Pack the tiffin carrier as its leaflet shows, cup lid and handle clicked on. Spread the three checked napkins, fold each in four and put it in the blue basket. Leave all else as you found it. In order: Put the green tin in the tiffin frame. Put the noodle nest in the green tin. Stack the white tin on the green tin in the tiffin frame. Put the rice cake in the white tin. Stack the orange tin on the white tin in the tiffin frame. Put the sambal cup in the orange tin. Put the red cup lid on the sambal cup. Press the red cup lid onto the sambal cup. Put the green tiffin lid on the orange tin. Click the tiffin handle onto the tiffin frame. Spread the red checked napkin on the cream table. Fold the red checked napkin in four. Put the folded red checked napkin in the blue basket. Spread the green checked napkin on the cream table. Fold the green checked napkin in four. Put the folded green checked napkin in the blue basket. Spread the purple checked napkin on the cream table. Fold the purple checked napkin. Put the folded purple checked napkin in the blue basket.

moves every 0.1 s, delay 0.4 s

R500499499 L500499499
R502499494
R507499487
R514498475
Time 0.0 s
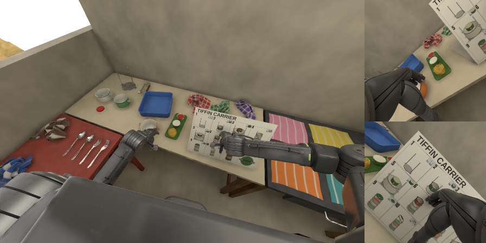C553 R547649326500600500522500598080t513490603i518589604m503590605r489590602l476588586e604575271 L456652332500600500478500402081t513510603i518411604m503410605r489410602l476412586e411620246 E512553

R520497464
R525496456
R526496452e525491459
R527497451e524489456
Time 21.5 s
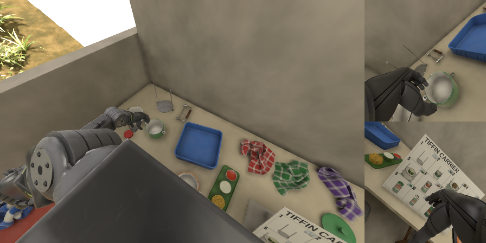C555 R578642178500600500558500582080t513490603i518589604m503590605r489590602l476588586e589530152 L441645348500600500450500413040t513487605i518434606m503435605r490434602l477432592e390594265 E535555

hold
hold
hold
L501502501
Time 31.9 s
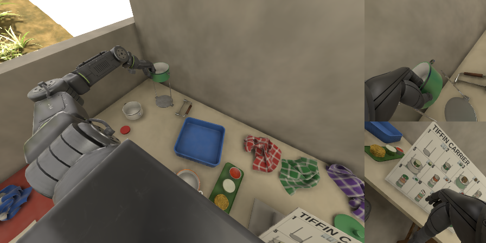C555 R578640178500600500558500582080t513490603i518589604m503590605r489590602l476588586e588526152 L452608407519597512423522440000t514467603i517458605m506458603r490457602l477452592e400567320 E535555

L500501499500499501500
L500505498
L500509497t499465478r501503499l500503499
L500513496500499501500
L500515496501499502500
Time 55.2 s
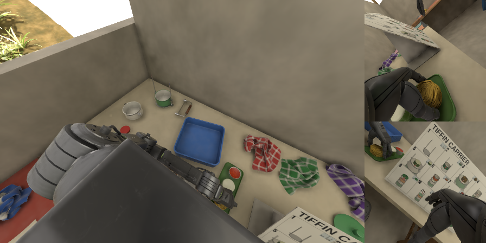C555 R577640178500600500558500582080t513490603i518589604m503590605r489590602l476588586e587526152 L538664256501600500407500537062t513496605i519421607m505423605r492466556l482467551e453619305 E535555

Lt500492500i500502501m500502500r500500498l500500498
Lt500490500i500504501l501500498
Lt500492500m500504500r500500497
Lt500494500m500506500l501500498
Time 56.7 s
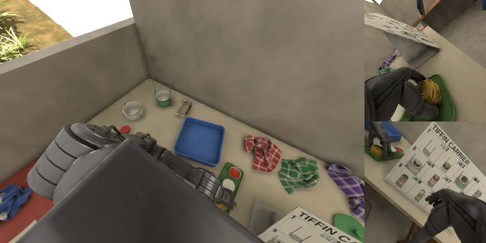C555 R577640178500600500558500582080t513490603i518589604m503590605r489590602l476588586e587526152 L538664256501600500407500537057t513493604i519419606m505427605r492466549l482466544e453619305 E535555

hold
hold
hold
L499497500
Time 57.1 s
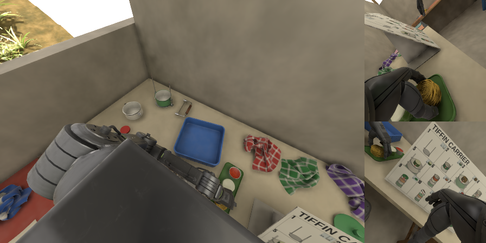C555 R577640178500600500558500582080t513490603i518589604m503590605r489590602l476588586e587526152 L538664256501600500407500537057t513492604i519420606m505427605r492465548l482465544e453619305 E535555

L499494500
L499490500
L499487500
L498486500
L498485500
L498485501
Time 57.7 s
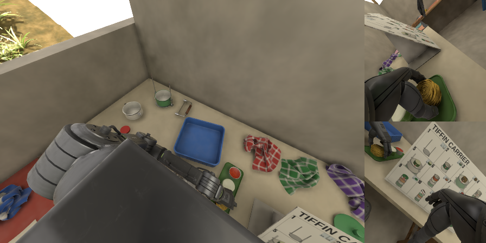C555 R577640178500600500558500582080t513490603i518589604m503590605r489590602l476588586e587526152 L538662256501600500407500537057t513492604i519420606m505427605r492465548l482465544e453619305 E535555

L498484501
L498485501
L498485500
L498485501
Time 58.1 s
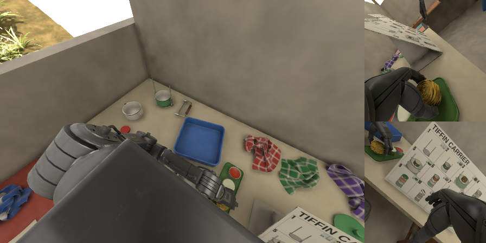C555 R577640178500600500558500582080t513490603i518589604m503590605r489590602l476588586e587526152 L538657256501600500407500537057t513492604i519420606m505427605r492465548l482465544e453618306 E535555

L498485501
L498487501
L498490500
L499494500
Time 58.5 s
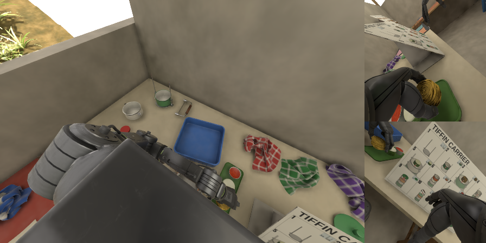C555 R577640178500600500558500582080t513490603i518589604m503590605r489590602l476588586e587526152 L538652256501600500407500537057t513492604i519420606m505427605r492465548l482465544e454618307 E535555

hold
L499498500
hold
hold
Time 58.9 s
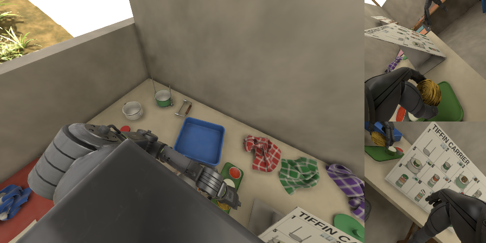C555 R577640178500600500558500582080t513490603i518589604m503590605r489590602l476588586e587526152 L537649257501600500407500537057t513492604i519420606m505427605r492465548l482465544e455617307 E535555

hold
L495498506500498500500e497497506
L491495513500496500500
L484491524500493500500
L479488531500490500500
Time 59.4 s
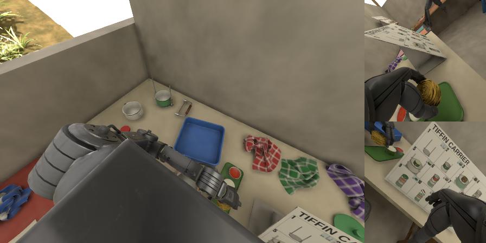C555 R577640178500600500558500582080t513490603i518589604m503590605r489590602l476588586e587526152 L537649257501600500407500537057t513492604i519420606m505427605r492465548l482465544e455617307 E535555

L476486536500488500500
L475486537500488500500
L476485538500488501500
L476485538500488501500
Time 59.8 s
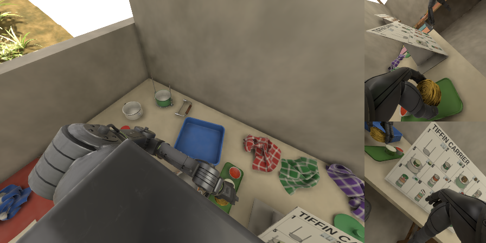C555 R577640178500600500558500582080t513490603i518589604m503590605r489590602l476588586e587526152 L533646263501600500405501530057t513492604i519420606m505427605r492465548l482465544e449615311 E535555

L475485538500488501500
L475486537500488500500
L475486537500487500500
L475486537500488500500
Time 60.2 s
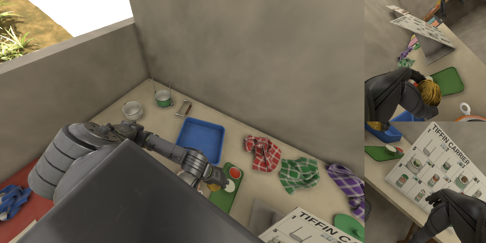C555 R577640178500600500558500582080t513490603i518589604m503590605r489590602l476588586e587526152 L526641275500600500401500517057t513492604i519420606m505427605r492465548l482465544e438609316 E535555

L474490538500488500500
L473495538500490500500
L472499538500490500500
L471500537501491500500
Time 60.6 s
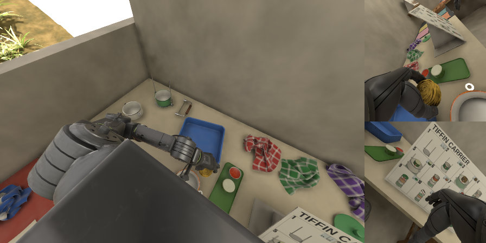C555 R577640178500600500558500582080t513490603i518589604m503590605r489590602l476588586e588526152 L517636290500600500400500501057t513492604i519420606m505427605r492465548l482465544e426601319 E535555

L471500537501491500500
L471500537501491500500
L471500537500491501500
L471501538500490501500
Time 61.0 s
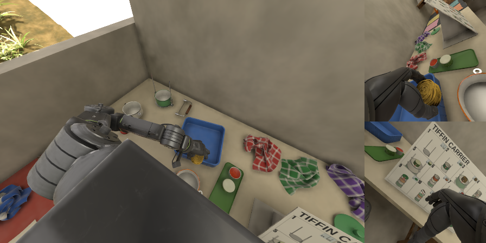C555 R577640178500600500558500582080t513490603i518589604m503590605r489590602l476588586e588526152 L509635301500600499400500490057t513492604i519420606m505427605r492465548l482465544e414589321 E535555

L471501537500491500500
L471501538501491500500
L471500537500491500500
L471501537500490500500
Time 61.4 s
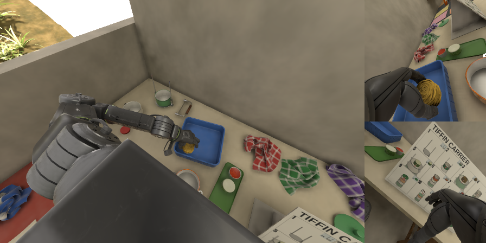C555 R578640178500600500558500582080t513490603i518589604m503590605r489590602l476588586e588526152 L499635313500600500402500480057t513492604i519420606m505427605r492465548l482465544e404577321 E535555

L471501537500490500500
L472501537501491500500
L472500538501491500500
L471500538500491500500
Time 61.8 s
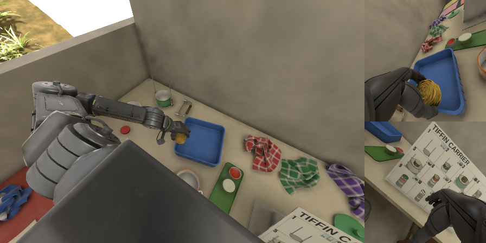C555 R578640178500600500558500582080t513490603i518589604m503590605r489590602l476588586e588526152 L490636326500600500405500470057t513492604i519420606m505427605r492465548l482465544e398564319 E535555

L471500538500491500500
L471501537500491500500
L472501537501491501500
L472501537501490501500
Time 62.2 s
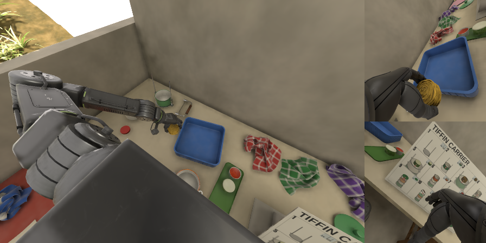C555 R578640178500600500558500582080t513490603i518589604m503590605r489590602l476588586e588526152 L481636338500600500408500460057t513492604i519420606m505427605r492465548l482465544e395556317 E535555

L472500537501490500500
L471500537500491500500
L471500537500491500500
L471500538500491500500
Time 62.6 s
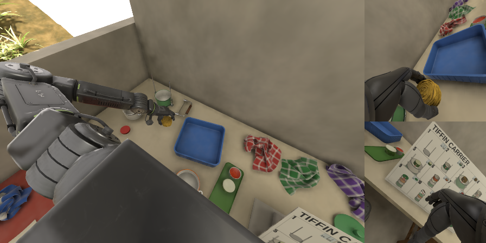C555 R578640178500600500558500582080t513490603i518589604m503590605r489590602l476588586e588526152 L471637351500600500413500450057t513492604i519420606m505427605r492465548l482465544e394551316 E535555

L472500538501491500500
L472500538501491500500
L471501537501491501500
L472501537500490500500
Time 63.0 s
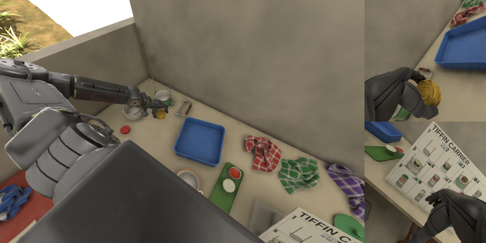C555 R578640178500600500558500582080t513490603i518589604m503590605r489590602l476588586e588526152 L462637363500600499419500441057t513492604i519420606m505427605r492465548l482465544e394549316 E535555

L476501538500490500500
L482502540500490500500
L490504542501489501500
L498505544501489501500
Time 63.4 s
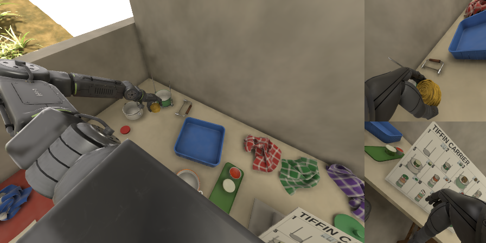C555 R578640178500600500558500582080t513490603i518589604m503590605r489590602l476588586e588526152 L452637376500600500426500433057t513492604i519420606m505427605r492465548l482465544e394550316 E535555

L504507544501490500500e519536514
L510507544501492500500
L516507542501494500500
L521507540
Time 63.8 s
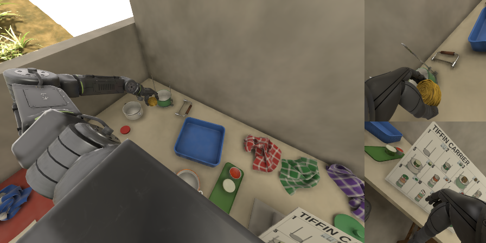C555 R578640178500600500558500582080t513490603i518589604m503590605r489590602l476588586e588526152 L448639392500600499435500424057t513492604i519420606m505427605r492465548l482465544e397559319 E535555

L524507539
L525506537
L523505532
L518504525
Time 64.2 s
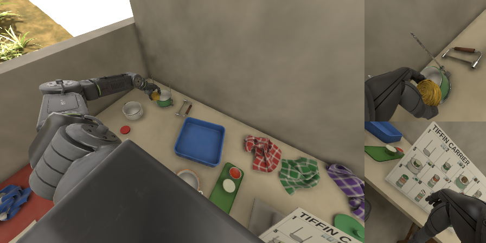C555 R578640178500600500558500582080t513490603i518589604m503590605r489590602l476588586e588526152 L452641404501600499440500420057t513492604i519420606m505427605r492465548l482465544e406571324 E535555

L511502515
Lt499493500m501507500
hold
hold
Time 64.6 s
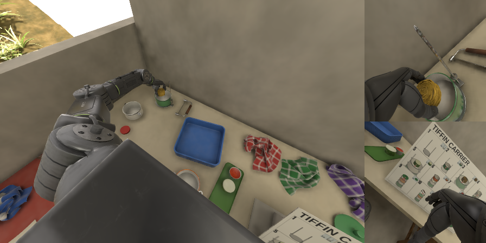C555 R577640178500600500558500582080t513490603i518589604m503590605r489590602l476588586e588526152 L460643415501600499441500420057t513492604i519420606m505427605r492465548l482465544e420579331 E535555

hold
hold
hold
L500499499
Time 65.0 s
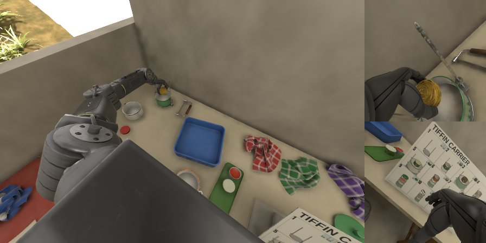C555 R577640178500600500558500582080t513490603i518589604m503590605r489590602l476588586e588526152 L461644417500600500441500420057t512492605i519420606m506427606r492465548l482465544e423580332 E535555

L501499498
hold
L500498498
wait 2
Lt501493500m499507499
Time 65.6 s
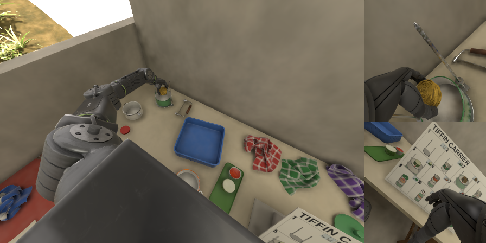C555 R578640178500600500558500582080t513490603i518589604m503590605r489590602l476588586e588526152 L461644417500600500441500420057t512492605i519420606m506427606r492465548l482465544e423580332 E535555

hold
L500501499
L500504499
L500509499
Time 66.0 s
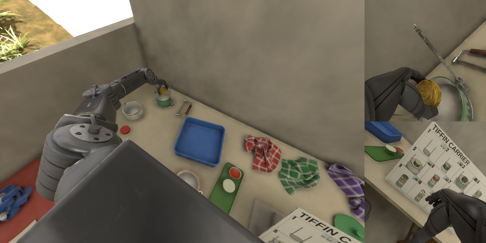C555 R578640178500600500558500582080t513490603i518589604m503590605r489590602l476588586e588526152 L461644417500600500441500420057t512492605i519420606m506427606r492465548l482465544e423580332 E535555

L499514499
L499518499
L499519499
L500520498
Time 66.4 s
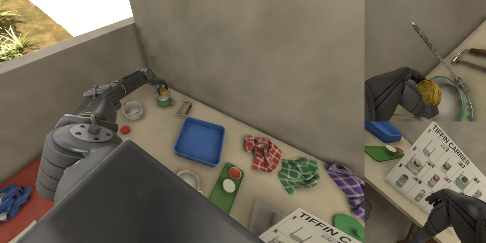C555 R578640178500600500558500582080t513490603i518589604m503590605r489590602l476588586e588526152 L461645417500600500441500420056t513492605i519420606m505427606r492465548l482465544e423581332 E535555

L500520498
L500518498
L499514499500500500500
L500509499
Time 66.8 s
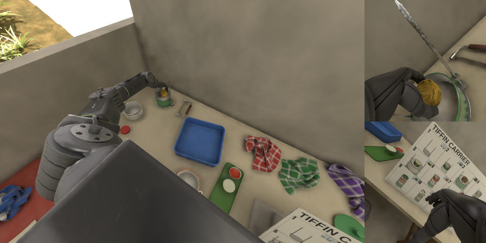C555 R577640178500600500558500582080t513490603i518589604m503590605r489590602l476588586e588526152 L461651417500600500441500420056t513492605i519420606m505427606r492465548l482465544e427584332 E535555

L499505499
hold
hold
hold
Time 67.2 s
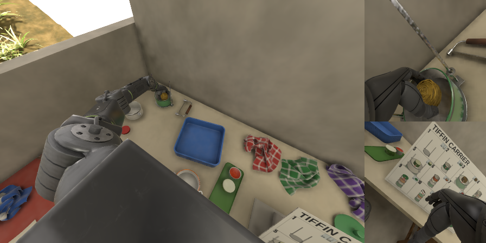C555 R577640178500600500558500582080t513490603i518589604m503590605r489590602l476588586e588526152 L461657417500600500440500420056t513492605i519420606m505427606r492465548l482465544e431587332 E535555

hold
L500499500
L500500500
L500501500
L499502499
L499503499
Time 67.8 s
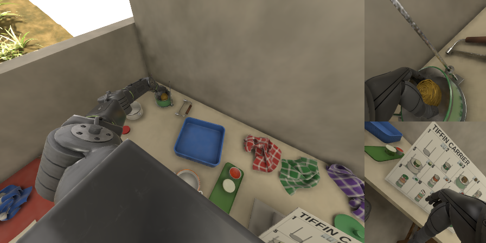C555 R577640178500600500558500582080t513490603i518589604m503590605r489590602l476588586e588526152 L461658417500600500440500420056t513492605i519420606m505427606r492465548l482465544e431587332 E535555

L499504499
L500503499t499493500
L500503500m500505499
L500504500
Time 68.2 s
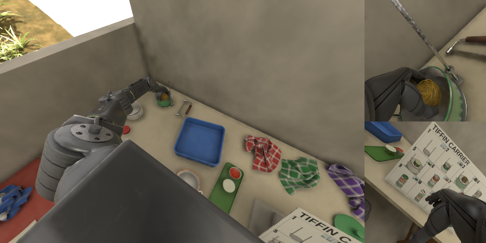C555 R577640178500600500558500582080t513490603i518589604m503590605r489590602l476588586e588526152 L461658417500600500440500420056t513492605i519420606m505427606r492465548l482465544e432587332 E535555

L500504500
L500504499
L499503499m500507499
L500503499
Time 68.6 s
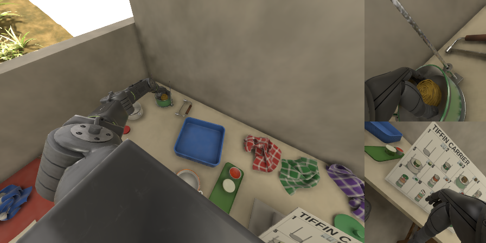C555 R578640178500600500558500582080t513490603i518589604m503590605r489590602l476588586e588526152 L461660417500600500440500420056t513492605i519420606m505427605r492465548l482465544e434588332 E535555

L500503499
L500504499
L500504499
L499499499
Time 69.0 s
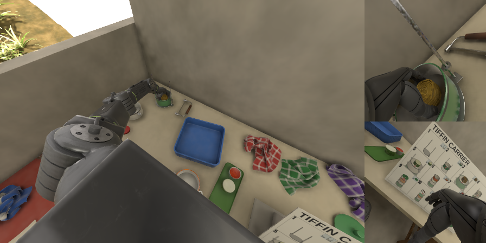C555 R577640178500600500558500582080t513490603i518589604m503590605r489590602l476588586e588526152 L461661417500600500440500420056t513492605i519420606m505427605r492465548l482465544e435588332 E535555

hold
hold
hold
hold
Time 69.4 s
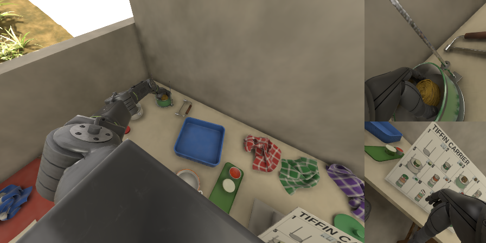C555 R577640178500600500558500582080t513490603i518589604m503590605r489590602l476588586e588526152 L461662417500600500440500420056t512492605i519420606m505427605r492465548l482465544e436589333 E535555

hold
Lt500497500m500503500
Lt501500500m500501500
Lt500501500i500499500m500499500
Lt500502500i500498500m500498500
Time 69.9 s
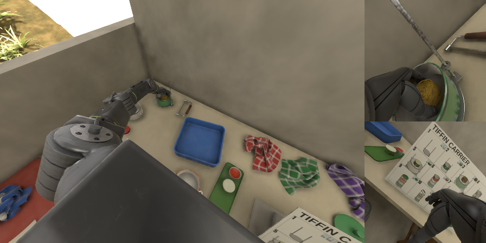C555 R577640178500600500558500582080t513490603i518589604m503590605r489590602l476588586e588526152 L461661417500600500440500420059t513494605i519419606m505425605r492465548l482465544e435589332 E535555

Lt500502500i500497500m500498500
Lt500503500i500497500m500497500
Lt500507500i500496499m500493500r500500502l500500501
Lt500507500m500492500r500500503l500500503
Lt500506500i500499500m500492500r500501503l500502504
Li501500500r500500502l500501502
Li501502499r500500502l501502503
Lr500500502
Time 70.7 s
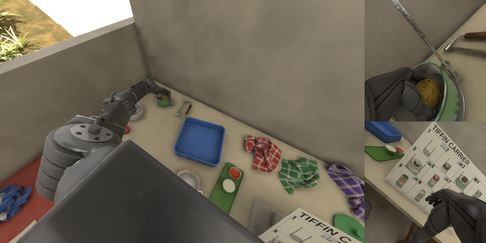C555 R577640178500600500558500582080t513490603i518589604m503590605r489590602l476588586e588526152 L461661417500600500440500420068t513499605i519415606m505421605r492465549l482465544e435589332 E535555

Li500502500m501497499
Li500501500r500500502l500500501
hold
Lm500498499l500500501
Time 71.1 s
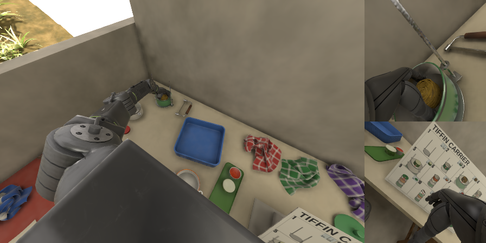C555 R578640178500600500558500582080t513490603i518589604m503590605r489590602l476588586e588526152 L461661417500600500440500420073t513503605i520417606m505417606r492465552l482467548e435589332 E535555

L501498500r500501501
L501493501
L501487501
L500478501
L500471500m499498499
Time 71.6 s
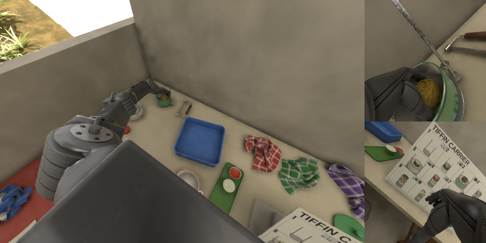C555 R578640178500600500558500582080t513490603i518589604m503590605r489590602l476588586e588526152 L461661417500600500441500420072t513503605i520419605m506418605r492466555l482468550e435589332 E535555

L500468499m499500499
L499466498
L497469495m500501500
L494472490m500501501
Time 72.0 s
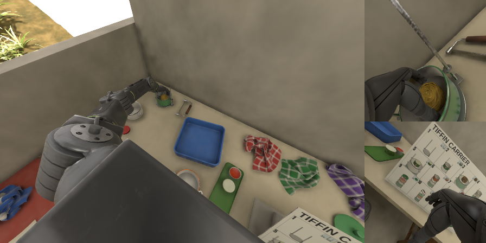C555 R577640178500600500558500582080t513490603i518589604m503590605r489590602l476588586e588526152 L461656417500600500440500420073t513503605i520419605m506417605r492466555l482468550e430586332 E535555

L489477484
L486481478m500501501
L484485474
L483487473
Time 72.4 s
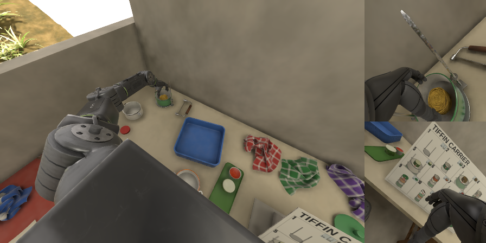C555 R577640178500600500558500582080t513490603i518589604m503590605r489590602l476588586e588526152 L460644416500600500441500420073t513503605i520419605m505417605r492466555l482468550e422581331 E535555

L482489472
L482491472
L482492471
L482492471499501500500
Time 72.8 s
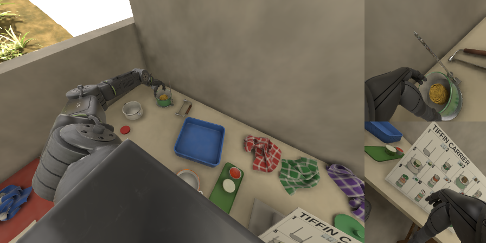C555 R578640178500600500558500582080t513490603i518589604m503590605r489590602l476588586e588526152 L456640409500600500441500420072t513503605i520419605m505418605r492466555l482468550e411575326 E535555

L483492471
L483492472
L486493476
L488495481
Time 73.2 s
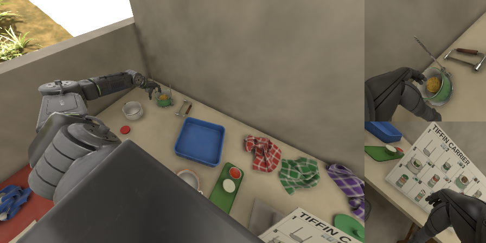C555 R578640178500600500558500582080t513490603i518589604m503590605r489590602l476588586e588526152 L450637399500600500440500420072t513503605i520419605m505418605r492466555l482468550e401566321 E535555

L493497489
hold
L499499498
hold
